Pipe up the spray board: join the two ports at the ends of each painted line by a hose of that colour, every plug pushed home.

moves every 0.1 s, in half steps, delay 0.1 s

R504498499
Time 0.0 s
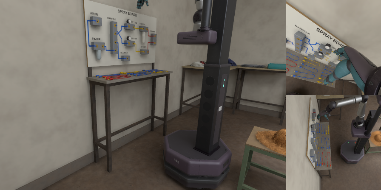C515 R499409643500600500432500574096t515488623i521606624m504606625r487607622l472604602e600354585

B505498500
B516494500
R501500504 B526490500
B527490500
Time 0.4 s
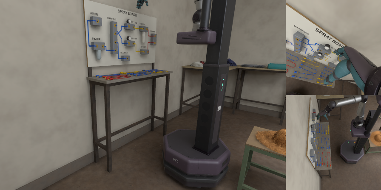C515 R498408645500600500432500573096t515488623i521606624m504606625r487607622l472604602e599354588

B517493500
hold
hold
hold
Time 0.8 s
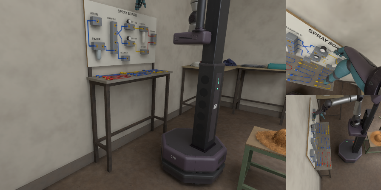C515 R495409654500600499432501574096t515488623i521606624m504606625r487607622l472604602e596354596

hold
hold
hold
hold
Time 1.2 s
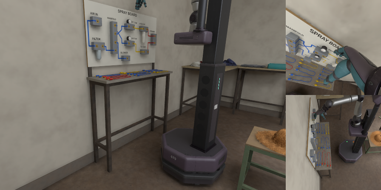C515 R495409652500600500432500573096t515488623i521606624m504606625r487607622l472604602e596354595

hold
hold
Ri499500500m500490500r500497501
Ri497500500m500466493r500476499l501488505
Ri495500500m501445471r501442481l505457504
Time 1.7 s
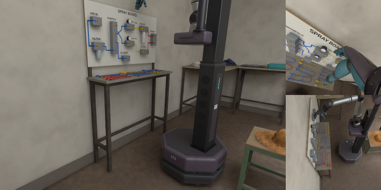C515 R495409652500600500432500573096t515488623i521606624m504600625r487604622l472604602e596354595

Ri495500500m502452457r502441455l507438480
Rm501474462r503463451l505451456
Rl503479459
Rm501498493
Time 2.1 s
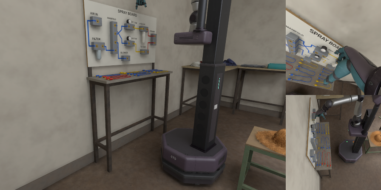C515 R496409652500600500432500574072t515488623i515605624m506544581r490540576l479538574e596354595

Rm501500495r500500497l500501492
R504502501t500506502i500488502r500501495l500501495
R513518506501500497500t500512501i500483498
R523540511t500511501i500485496
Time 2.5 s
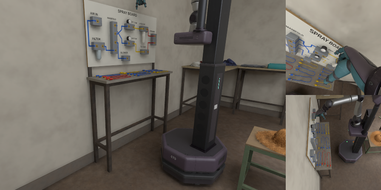C515 R495409652500600500432500573069t515489623i515602624m506544575r490539569l479539561e596354595

R533568516502502495500t500510499i500487486
R539592521502502495500t500509494i501488485
R546616524t500511488i501489489
R550632527502502499500t500512484i501490496
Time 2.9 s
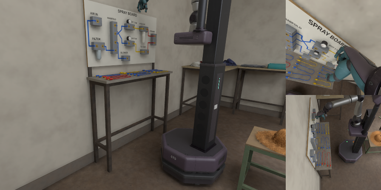C515 R500420655503600501433501574039t516506622i516578610m507544575r490540566l479539559e597354595

R552640529499504503500t501511487i502490499
R552644529498504505500t501512493i501495499
R552646529497504510500t501510498i501495500
R550648529498504511500t501505500i500499500
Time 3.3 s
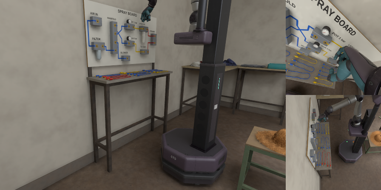C515 R507442660502600501434501575019t517521607i517568607m507544575r490540566l479539559e596355596

R549646532496504514500t500504498i501492497m500500498r500500498l500500499
R547646532495504516500t500500499i500498500m499500500r500501500l501500500
R544646536493502517500t500502500r500500501
R542648536493502517500t501503501m500500501r500500501l500500501
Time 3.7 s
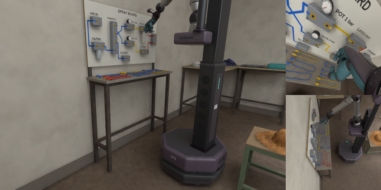C515 R514465665495600498436498577012t517526606i518563607m506544574r490540565l479539559e591356604

R539646539492500520500t500503500i500498499
R538646542492500520500t501512495i502488494m500500498r500500498l500500498
R535646547492498520500t500501500i500501500m499500500r499500500l501500500e435580630
R532646550492498520500m500500501r500500501e447596641
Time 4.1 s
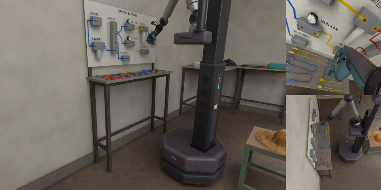C515 R519488671485599494436495577002t518534604i519557605m506544573r490540565l479539559e580363620

R527644554489496518500m500500501r500500501l500500501e466610647
R524644557489494517500
R518642564488492515500
R511640570487490513500
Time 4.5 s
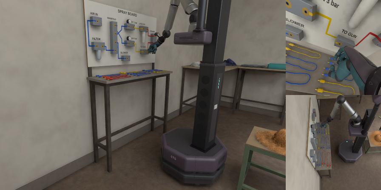C515 R522511680476596487435494575009t517530606i518565607m506543574r490540566l479539560e573379642

R503636575487488511500
R496628580486486509500e540650603
R487616580487484506500
R482598576488484502500
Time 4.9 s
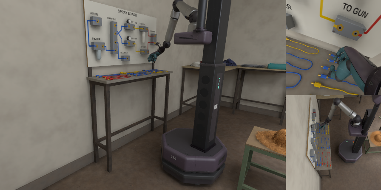C515 R522532691472593478430496571009t517530606i518565607m506543574r490540566l479539560e578401662

R480578564491484499500
R479558550493488498500
R485534530495492498500
hold
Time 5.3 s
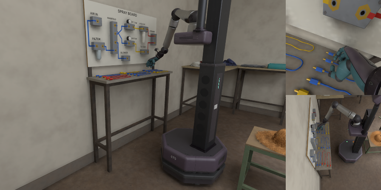C515 R519545701474592471424499565009t517530606i518565607m506543574r490540566l479539560e578418669

R498504505
hold
hold
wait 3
R501498497
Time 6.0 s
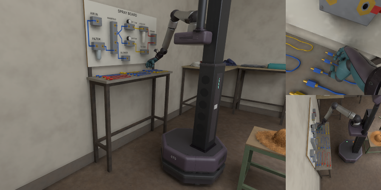C515 R518546703475592470424500565009t517530606i518565607m506543574r490540566l479539560e576421669

R503496497
hold
hold
R501498497
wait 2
R500522494502500499500
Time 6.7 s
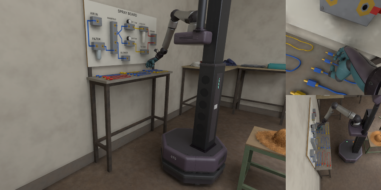C515 R518546702475592470424500565009t517530606i518565607m506543574r490540566l479539560e576421669

R499540492
R498544494
R494530500
R491518505
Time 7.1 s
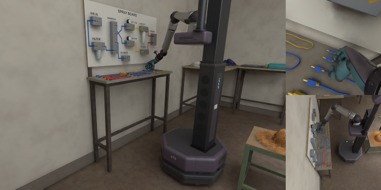C515 R518551702475592470424500564009t517530606i518565607m506543574r490540566l479539560e576425670

R490510508
R490510508
R490506508
R492506507
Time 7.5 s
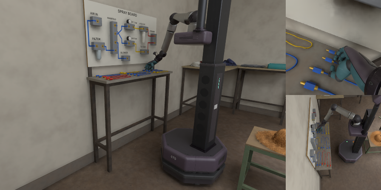C515 R516553703475592470424500564009t517530606i518565607m506543574r490540566l479539560e574428670

R493506504
R496506501
R499508498
hold
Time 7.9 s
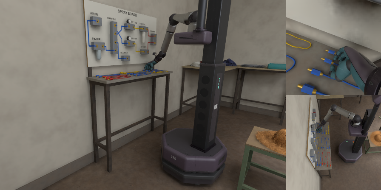C515 R515554704475592470424500564009t517529606i518565607m506543574r490540566l479539560e573429670

R503508497
hold
hold
Rt499504501i500496501
hold
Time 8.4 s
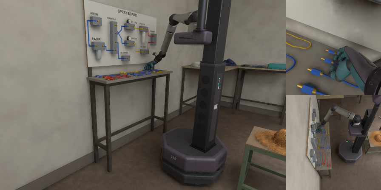C515 R515554704475592470424500564009t518530606i518565607m506543574r490540566l479539560e573430670

Ri500496501
Rt499503500i500495500
Ri500495500
Ri500495500
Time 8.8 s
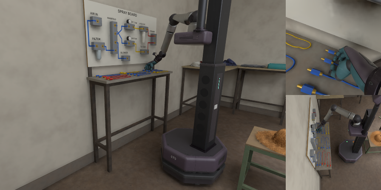C515 R515554704475592471424500564004t518533606i518561608m506543574r490540566l479539560e573430670

R502506495t499497501i500496501
Ri500496501
Ri500496501
Ri501496500
Rt500501500i500499499
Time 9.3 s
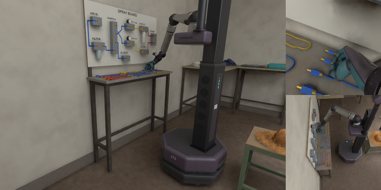C515 R515554704475592471424500565001t518533606i519555608m506543574r490540566l479539560e573430670

Rt500505498i501496497m500500498r500500497l500500498
Rt500508497i501493496m500500497l501500497
Rt500508497m500500497r500500497
Rt500508497i501492496m500500497r500500497l501501497
